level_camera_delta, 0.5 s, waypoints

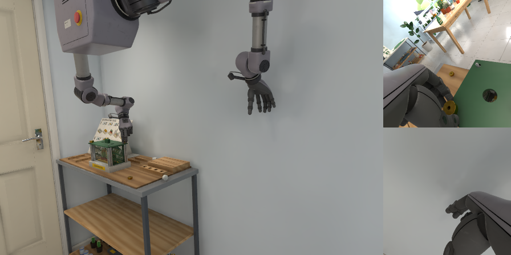R 275 87 1036, 0 100 0, 66 0 75, 96, tips 15 -12 123, 26 105 124, 5 106 125, -16 106 122, -40 102 103. L -425 275 1458, 1 100 0, -35 0 94, 22, tips 16 -28 124, 22 -66 125, 5 -65 125, -12 -43 56, -28 -40 51. Base. Camera 453, -1 14 99, 100 4 0

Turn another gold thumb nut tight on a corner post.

R500500500500500500500 L499485498499412501510t499504500i500495500m500495500r500501505l500501504 B500500500
